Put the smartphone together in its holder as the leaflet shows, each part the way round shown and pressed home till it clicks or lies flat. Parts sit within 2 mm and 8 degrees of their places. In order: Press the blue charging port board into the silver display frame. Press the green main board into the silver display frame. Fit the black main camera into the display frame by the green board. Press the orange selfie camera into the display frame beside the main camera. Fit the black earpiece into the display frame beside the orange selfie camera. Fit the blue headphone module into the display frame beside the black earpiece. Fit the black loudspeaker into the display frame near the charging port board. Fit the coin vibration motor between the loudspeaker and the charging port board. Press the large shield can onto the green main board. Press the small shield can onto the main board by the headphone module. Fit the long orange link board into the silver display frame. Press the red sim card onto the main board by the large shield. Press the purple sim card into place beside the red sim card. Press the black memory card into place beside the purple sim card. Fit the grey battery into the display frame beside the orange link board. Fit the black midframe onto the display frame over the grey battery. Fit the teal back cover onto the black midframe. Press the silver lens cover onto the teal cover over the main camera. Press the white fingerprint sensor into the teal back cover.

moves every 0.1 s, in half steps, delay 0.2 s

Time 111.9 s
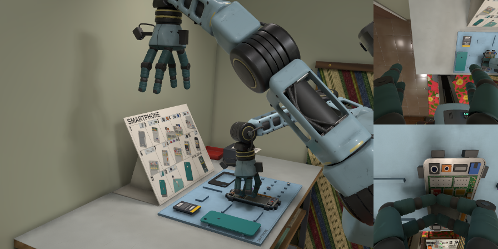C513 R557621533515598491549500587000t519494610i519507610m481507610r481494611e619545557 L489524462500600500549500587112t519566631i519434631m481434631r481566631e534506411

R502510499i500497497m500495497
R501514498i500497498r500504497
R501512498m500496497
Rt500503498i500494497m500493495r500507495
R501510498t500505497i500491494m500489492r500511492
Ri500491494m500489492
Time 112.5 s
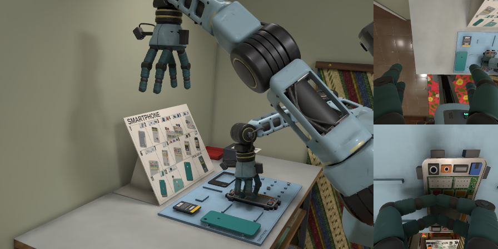C513 R557622533515599492549500587000t519495608i519507608m481506610r481494610e619545558 L489524461500600500549500587112t519566631i519434631m481434631r481566631e534506411

Rt500505497r500511492
hold
R501504498
R501494498
R502482501r500510492
R508476515t500502498i500495497m500494494r500506494
R518476532t500495500i500503500m500503498r500497498
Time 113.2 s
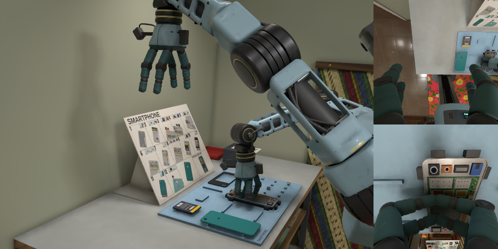C513 R557621533515599492549500587000t519495608i519506608m481505610r481495610e619545557 L489524462500600500549500587112t519566631i519434631m481434631r481566631e534506411

R531486565t500491501i500508501m500508499r500491499
R544494592t500492501i500508501m500508500
R547500603e558506508
R545502596e553500505
R535504573e537500502
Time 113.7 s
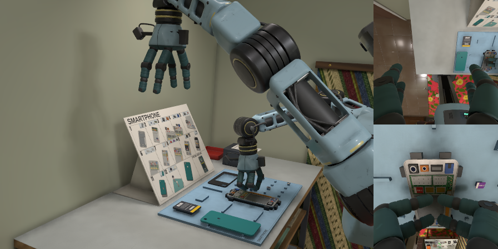C513 R562618544515599491549501587010t519487609i519513609m481512609r481488609e629546559 L489524461500600500549500587112t519566631i519434631m481434631r481566631e534506411

R526506549m500501500
R514506525
hold
R501502502
hold
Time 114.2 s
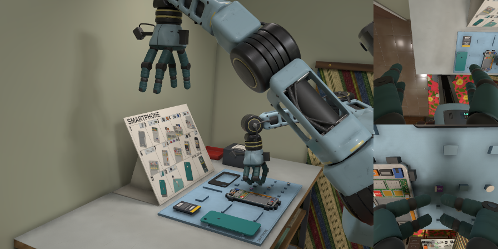C513 R568619557515598491549500587013t519486609i519514609m481514609r481486609e634546560 L489524462500600500549500587112t519566631i519434631m481434631r481566631e534506411

hold
hold
R501510496
R501518498502502501500
R501524498502504501500
R501524498
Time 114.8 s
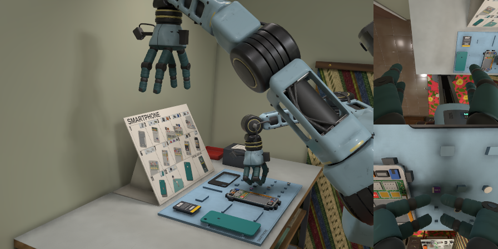C513 R568620557515598492549500587013t519486609i519514609m481515609r481486609e634547560 L489524462500600500549500587112t519566631i519434631m481434631r481566631e534506411

R501518498
R501512498
hold
hold
hold
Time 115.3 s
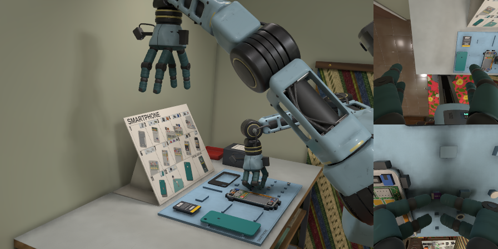C513 R568623557515599492551500586013t519486609i519514609m481515609r481486609e633547560 L489524462500600500549500587112t519566631i519434631m481434631r481566631e534506411

Rt500505500i500495500m500495500r500505500
R501502498
Rt500505500i500495500m500495500r500505500
Rt500505500i500495500m500495500r500505500
Rt500500499i500500499m500495500r500505500
Rt500500499m500495500r500504500
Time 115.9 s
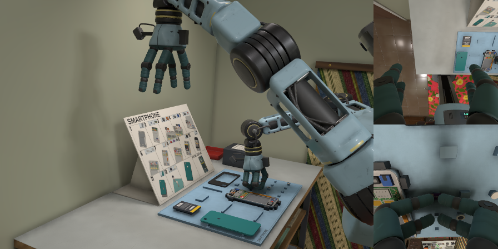C513 R568623557515599492551500586004t519490610i519511610m481509609r481491609e633547560 L489524462500600500549500587112t519566631i519434631m481434631r481566631e534506411

Rt500502498i500496497m500499499r500501499
hold
Rt500503499
Rm500499498
Rr500501499
hold
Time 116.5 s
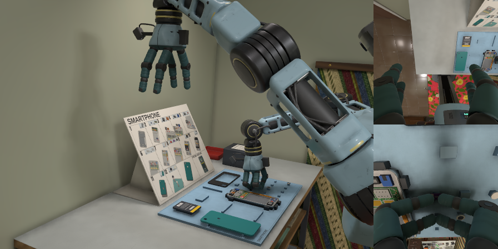C513 R568623557515599492551500586005t519490610i519511610m481507608r481493608e633548560 L489524462500600500549500587112t519566631i519434631m481434631r481566631e534506411

hold
R503500497
R503498497
R501494498
R499488496
R494480486
R486474469
R473476442500498500500
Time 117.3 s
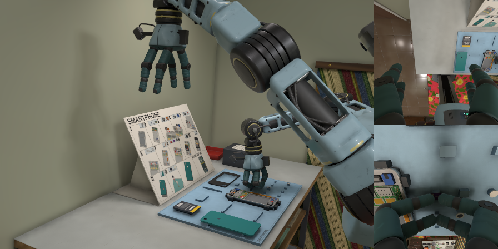C513 R568622557515599492551500586005t519490610i519511610m481507608r481493608e634547560 L489524462500600500549500587112t519566631i519434631m481434631r481566631e534506411

R463480419
R459490411500496500500
R463496417
R473504436e457488492
R482510455
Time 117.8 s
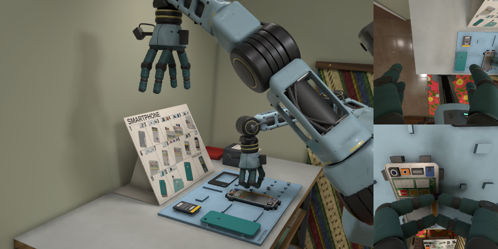C513 R561618543515599493549499587005t519490610i519511610m481507608r481493608e626545559 L489524462500600500549500587112t519566631i519434631m481434631r481566631e534506411

R491510474
hold
hold
hold
hold
